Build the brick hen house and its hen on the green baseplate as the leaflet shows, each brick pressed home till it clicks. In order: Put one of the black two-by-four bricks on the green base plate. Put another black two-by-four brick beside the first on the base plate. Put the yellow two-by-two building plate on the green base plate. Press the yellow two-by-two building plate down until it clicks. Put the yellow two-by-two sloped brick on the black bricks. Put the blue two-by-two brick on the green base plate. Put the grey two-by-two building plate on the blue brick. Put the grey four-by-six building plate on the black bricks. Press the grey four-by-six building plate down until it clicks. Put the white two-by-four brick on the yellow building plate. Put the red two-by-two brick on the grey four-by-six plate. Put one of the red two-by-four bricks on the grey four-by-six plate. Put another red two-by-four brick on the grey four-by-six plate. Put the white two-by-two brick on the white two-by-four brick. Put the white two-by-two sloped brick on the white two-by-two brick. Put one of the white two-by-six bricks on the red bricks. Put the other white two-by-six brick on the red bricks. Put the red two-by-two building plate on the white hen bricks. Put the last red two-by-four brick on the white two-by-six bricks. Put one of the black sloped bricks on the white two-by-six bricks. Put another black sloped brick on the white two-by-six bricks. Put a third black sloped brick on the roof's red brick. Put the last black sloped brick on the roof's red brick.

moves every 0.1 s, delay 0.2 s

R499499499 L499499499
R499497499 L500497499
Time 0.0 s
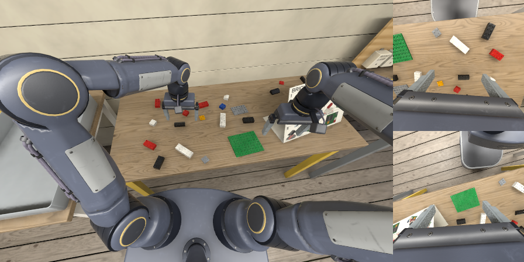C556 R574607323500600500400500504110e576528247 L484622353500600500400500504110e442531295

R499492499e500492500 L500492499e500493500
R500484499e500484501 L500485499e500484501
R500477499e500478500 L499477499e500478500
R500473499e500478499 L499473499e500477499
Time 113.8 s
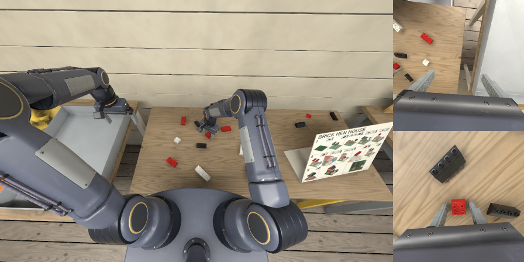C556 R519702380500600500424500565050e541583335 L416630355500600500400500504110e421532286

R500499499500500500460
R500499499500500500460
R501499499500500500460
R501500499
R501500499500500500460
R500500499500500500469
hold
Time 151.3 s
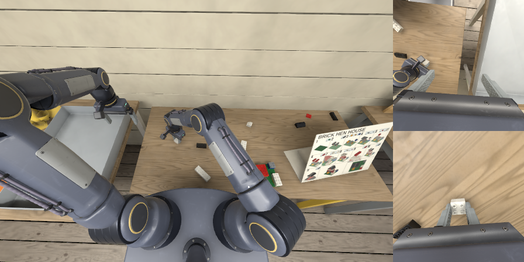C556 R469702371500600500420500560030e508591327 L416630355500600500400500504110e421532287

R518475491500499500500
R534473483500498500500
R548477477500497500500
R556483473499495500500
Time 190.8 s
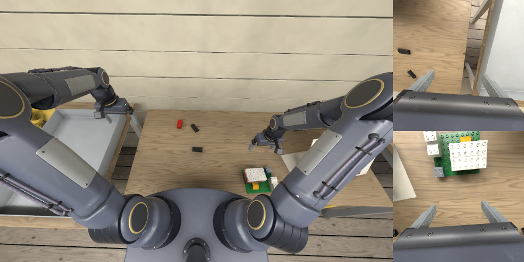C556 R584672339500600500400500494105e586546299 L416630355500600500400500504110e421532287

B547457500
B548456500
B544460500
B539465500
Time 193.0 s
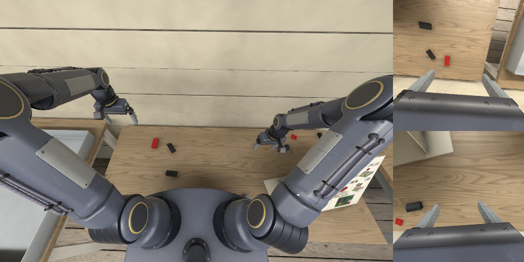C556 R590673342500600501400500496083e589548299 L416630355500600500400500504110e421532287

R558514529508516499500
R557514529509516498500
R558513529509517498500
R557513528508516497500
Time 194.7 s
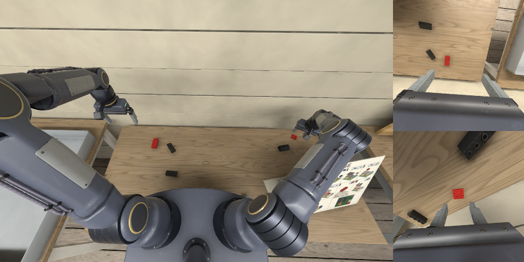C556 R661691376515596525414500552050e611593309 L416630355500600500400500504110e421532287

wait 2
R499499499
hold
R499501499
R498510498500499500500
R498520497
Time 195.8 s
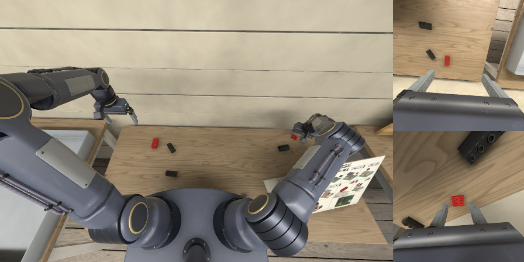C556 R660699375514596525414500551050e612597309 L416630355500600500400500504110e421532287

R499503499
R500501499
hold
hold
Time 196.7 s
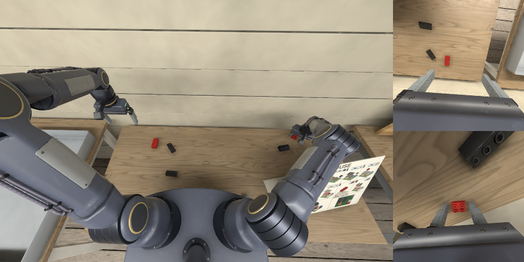C556 R660703375515596525414500550050e612601310 L416630355500600500400500504110e421532287

R499499499500500500466
hold
hold
hold
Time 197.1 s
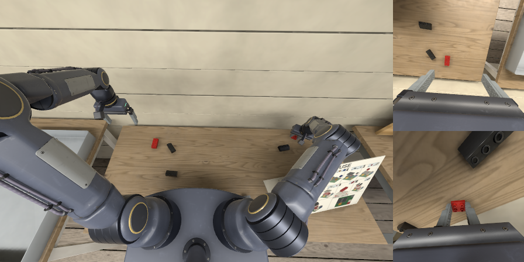C556 R660703375515595526414500551031e612601310 L416630355500600500400500504110e421532287

R500491499
R498482498500502500500
R492470492500513500500
R485463485499527500500
R480462478499538500500
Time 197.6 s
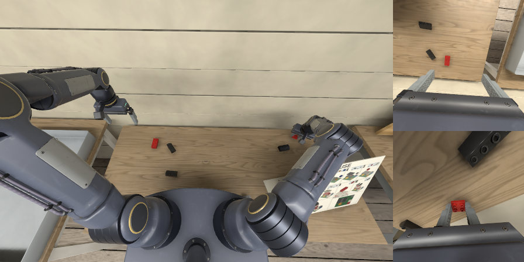C556 R660700375515595526414500551031e612598309 L416630355500600500400500504110e421532287

R476467473500545500500
R474470470500549500500
R472472470499548500500
R471473470499546500500
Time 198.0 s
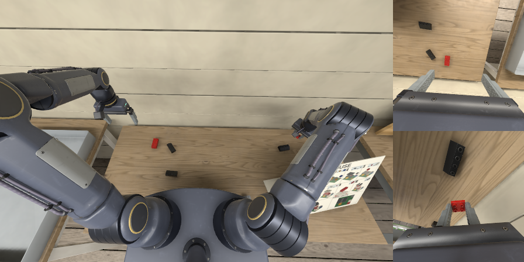C556 R651684366527595513457499590031e595572316 L416630355500600500400500504110e421532287

R471474471500541500500
R477480477500527500500
R484486485499513500500
R493494492
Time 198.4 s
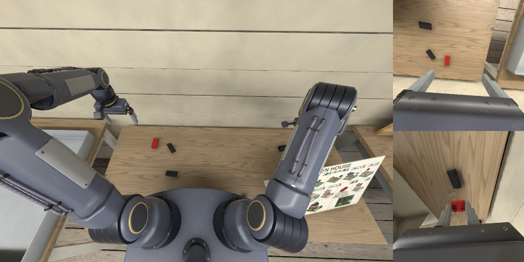C556 R639673354529595496517499599031e579562319 L416630355500600500400500504110e421532287

hold
R500499499
hold
B500501500
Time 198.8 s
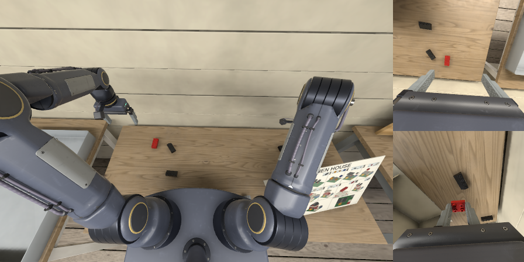C556 R636671351529595493523500597031e577560318 L416630355500600500400500504110e421532287

B496507500
B490518500
R498498498 B483531500
B477543500
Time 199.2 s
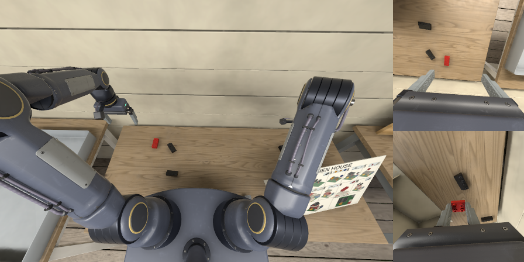C556 R636672351529596493523501597031e576560318 L416630354500600500400500504110e419532286

B473550500
B471554500
B471554499
B473549499
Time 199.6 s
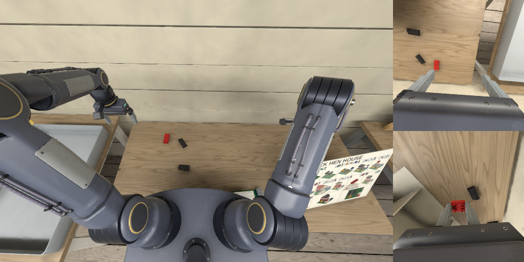C556 R636671351529595493523500597031e577560318 L416630355500600500400500504110e420532286

B477543500
B482533500
B489520500
hold
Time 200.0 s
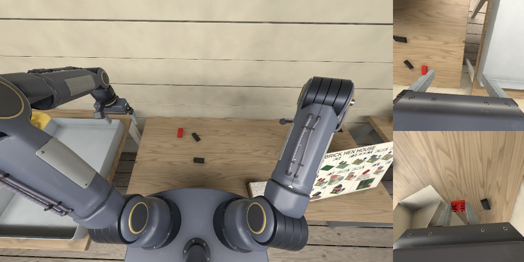C556 R637671352529595493523500597031e578560319 L416630355500600500400500504110e422532287

hold
R502501499500501501500
R499499498
hold
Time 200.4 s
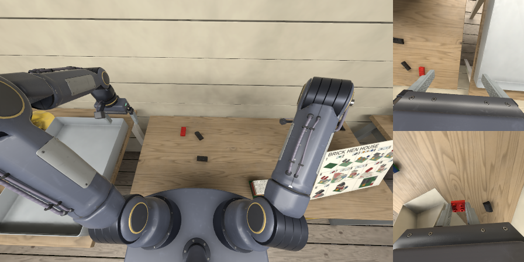C556 R636671351529596493524501597031e577560318 L416630355500600500400500504110e420532287

hold
hold
R496500493
R489501485500502500500
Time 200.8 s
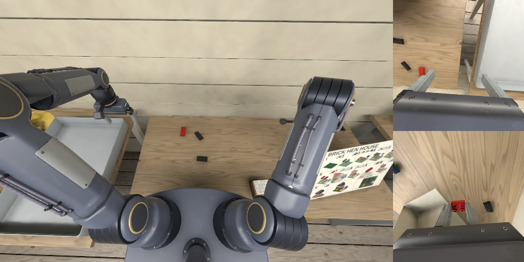C556 R636671351528596493524500597031e578560318 L416630355500600500400500504110e421532287

R480501472500508500500
R471503461500516500500
R465504451500526500500
R463505446500533500500
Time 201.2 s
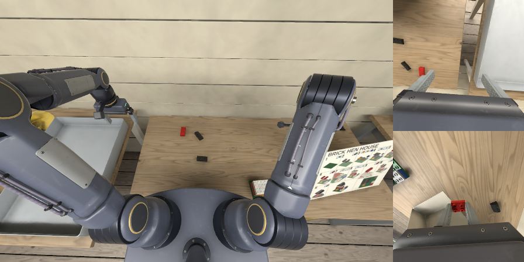C556 R629672341527596490535500594031e572555317 L416630355500600500400500504110e421532287

R466505443500536500500
R471505442499536500500
R477505439499536500500
R483505438500535500500
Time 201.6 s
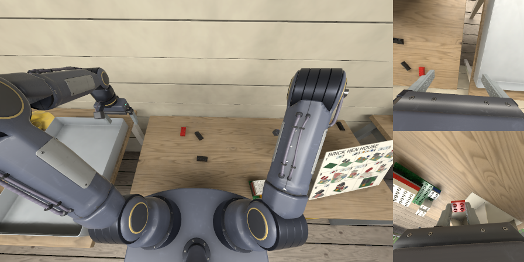C556 R616674321521596480571499570031e565552316 L416630355500600500400500504110e421532287

R489506437500535501500
R494508436500534501500
R498514445500525500500
R499520456500516500500
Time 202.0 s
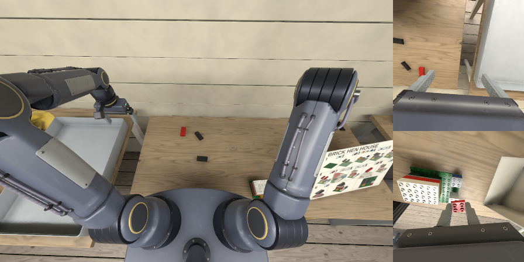C556 R608677292506596471598500520031e572550313 L416630355500600500400500504110e421532287

R499521475499507500500
R500518490
R500510498500500500500
hold
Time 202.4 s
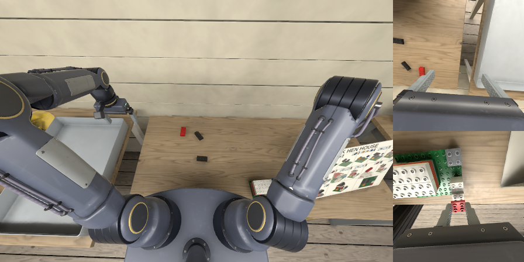C556 R608686280502595470600500505031e583557313 L416630355500600500400500504110e421532287

hold
hold
R500500500
hold
R500501499
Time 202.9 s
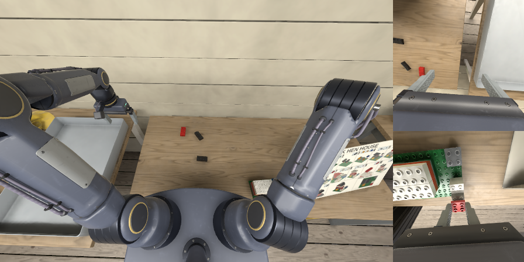C556 R608686280501596470600500505031e584557312 L416630355500600500400500504110e421532287

R500503499500499500500
R500505499
R500505500
R500504500
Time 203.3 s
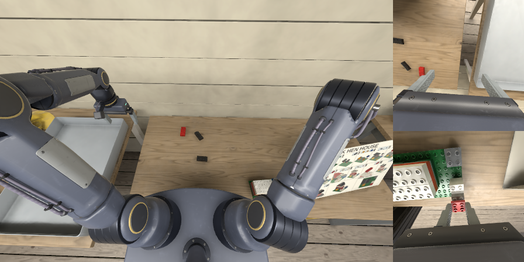C556 R608687280501595470600500506031e585558313 L416630355500600500400500504110e421532287

R500504499
R500503499
R500503499
hold
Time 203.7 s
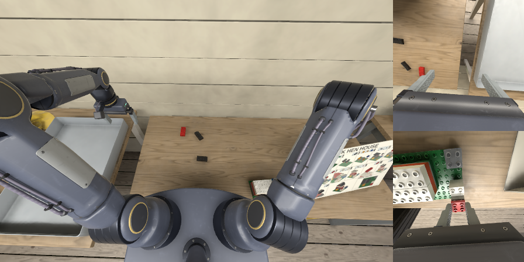C556 R608689280502595470600500506031e586560314 L416630355500600500400500504110e421532287

hold
R500506499
R500509499
R500510499
R500510500
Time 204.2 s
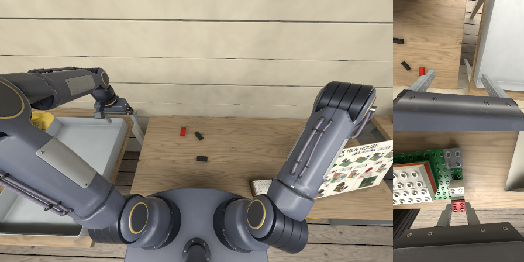C556 R608690280502595470600500506031e587561314 L416630355500600500400500504110e421532287

hold
R500509500
R500506499
R500502499
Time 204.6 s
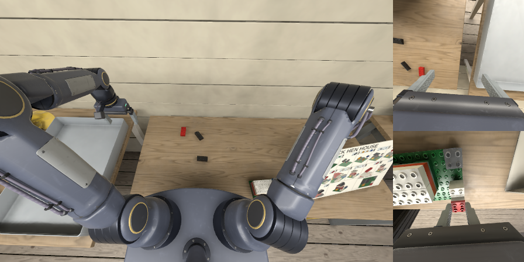C556 R608690281502595470600500506031e587561315 L416630355500600500400500504110e422533288

hold
hold
hold
R500501500501500500510
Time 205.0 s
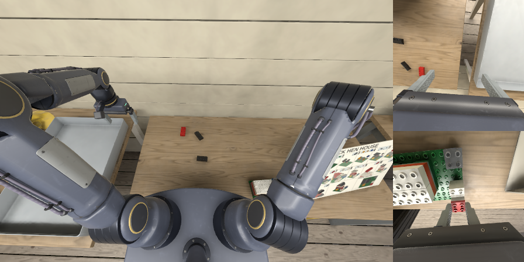C556 R608690280502595470600500506031e586561314 L416630355500600500400500504110e421532287

hold
hold
R500501499
hold
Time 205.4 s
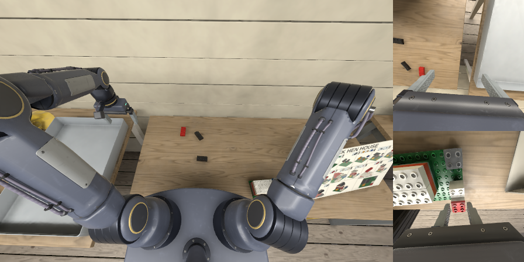C556 R608691280502595470600500506041e587561314 L416630355500600500400500504110e421532287

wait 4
R500500499
hold
hold
R500491499500500500509
R499481500
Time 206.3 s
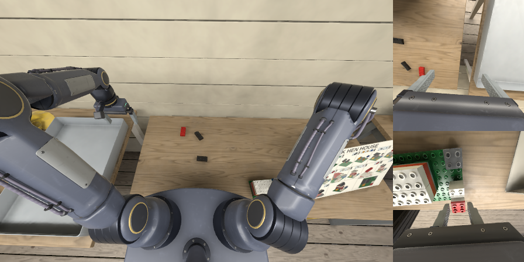C556 R608691280502596471600500506041e587561314 L416630355500600500400500504110e421532287

R491471506500498500500
R481467514500496500500e460470493
R466475527501489500500e450475498
R454486536502482500500
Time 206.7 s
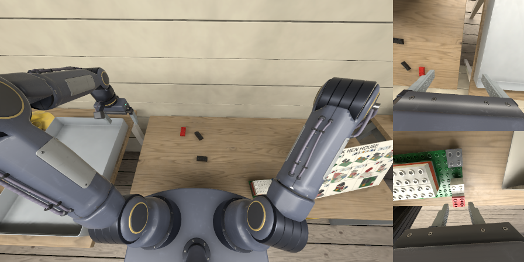C556 R605682282502596471600500508050e576551311 L416630355500600500400500504110e421532287

R449497541502473501500
R447502544503465502500
R447506544503460502500
R447507544504458503500
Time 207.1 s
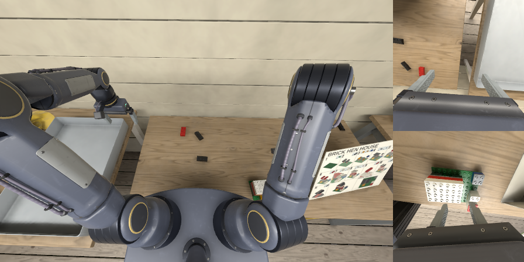C556 R587677298510596475593500538050e553547313 L416630355500600500400500504110e421532287

R447508544504457504500
R447507544503457504500
R446507544502456504500
R446507544501457505500
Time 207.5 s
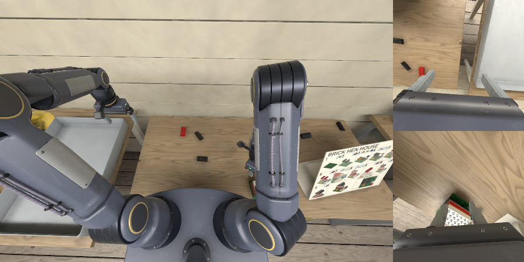C556 R568680315517598487560500580050e539547313 L416630355500600500400500504110e421532287

R447508544501458505500
R445508545500457505500
R446507542499457505500
R445507543499456505500e504514514
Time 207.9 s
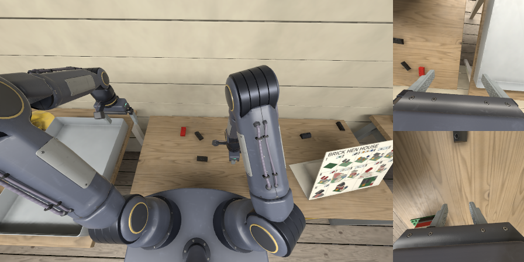C556 R543683336515599501494500600050e525552314 L416630355500600500400500504110e421532287

R445507543498456505500e507518518
R445507543498457504500
R445507542497457504500
R445507541497458503500
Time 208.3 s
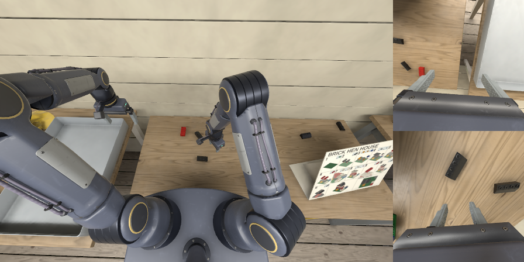C556 R523686353508600505442501581050e526556318 L416630355500600500400500504110e421532287

R447506541497462503500
R447506540497468502500
R448506540498476501500
R453506536499484501500
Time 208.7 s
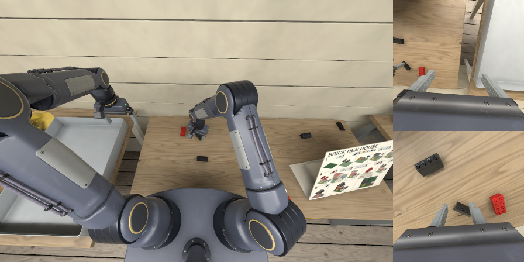C556 R497690373501600502404501528050e525575329 L416630355500600500400500504110e421532287

R464504528500491501500
R478502518
R489500509
hold
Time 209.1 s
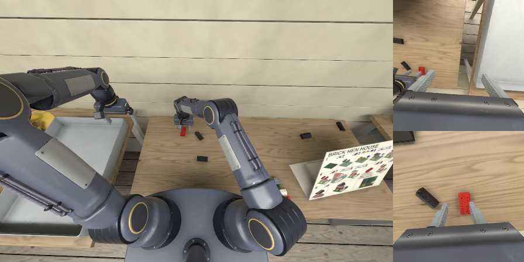C556 R480692386501600499400501508050e517593332 L416630355500600500400500504110e422532286

hold
hold
hold
hold
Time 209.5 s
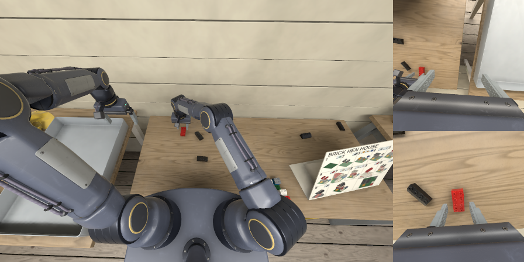C556 R478692388500600500400500508050e516595332 L416630355500600500400500504110e421532286

R502498499
hold
hold
hold
R501505499
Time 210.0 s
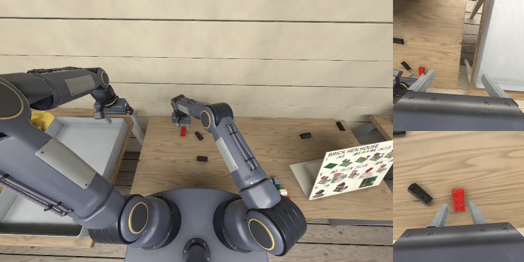C556 R478692388500600500400500508050e516594332 L416630355500600500400500504110e421532286

R501512498
R501518498
R501520499
R501517499
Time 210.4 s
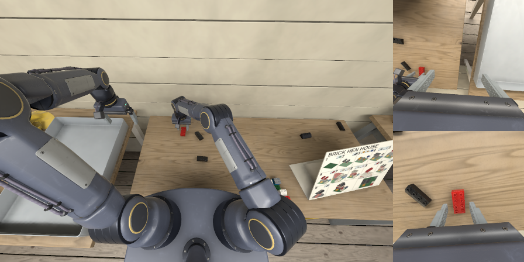C556 R478697388500600500400500508050e516598332 L416630355500600500400500504110e421532286

R501511499
hold
hold
hold
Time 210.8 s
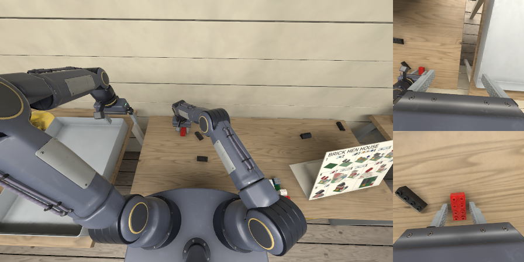C556 R478702388500600500400500508050e515602332 L416630355500600500400500504110e421532286

hold
R501499499500500500460
R501499499500500500460
R501499499500500500460
R501499499500500500460
R501499499500500501469
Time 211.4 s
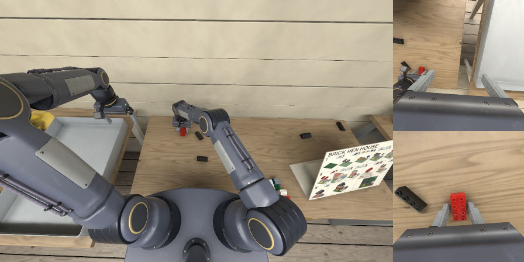C556 R478702388500600500400500508037e515602332 L416630355500600500400500504110e421532286

hold
R501499499500500500500
hold
hold
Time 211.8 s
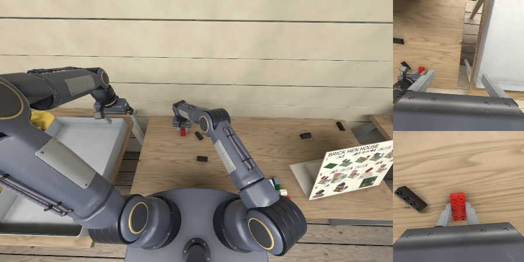C556 R478702388500600500400500508030e516602332 L416630355500600500400500504110e421532286

hold
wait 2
R501491499
R503483497
R514475487
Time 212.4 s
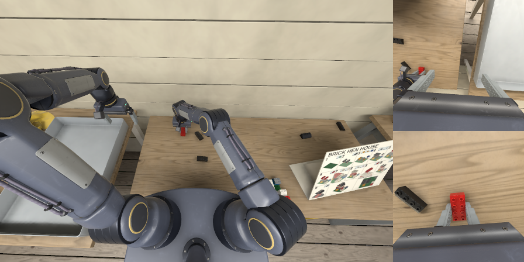C556 R478701388500600500400500508030e516601332 L416630355500600500400500504110e421532286

R528473476
R540475466500499500500
R546482461
R549486457499498500500
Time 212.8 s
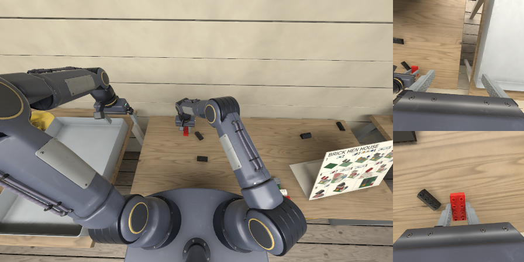C556 R488691380500600501400500508030e523581331 L416630355500600500400500504110e421532286

R549489457499498500500
R550490456500498500500
R551491456500498499500
R550491457499497499500
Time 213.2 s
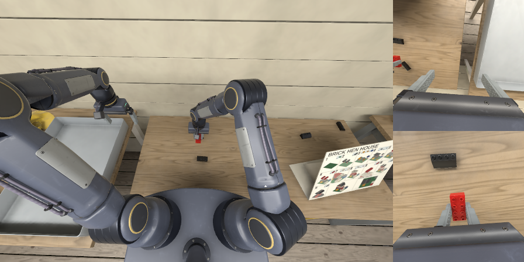C556 R505686364499600500400499505030e532567327 L416630355500600500400500504110e421532287

R550491457
R549491457499498500500
R550491456500498500500
R550491456500497500500
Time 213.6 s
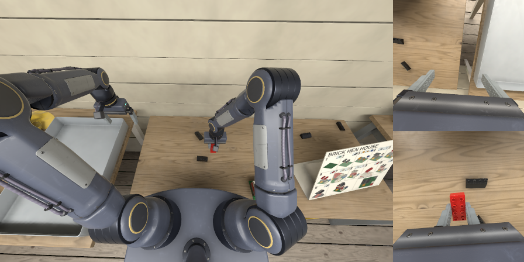C556 R525683346500600500400500502030e543554320 L416630355500600500400500504110e421532287

R549491457
R550491457499498499500
R549491457500498499500
R550491457500497500500
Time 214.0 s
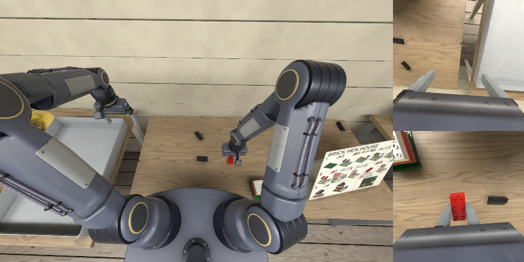C556 R548679326500600500400500498030e558544310 L416630355500600500400500504110e421532287

R550491457
R549493458499498499500
R547496458
R542502462
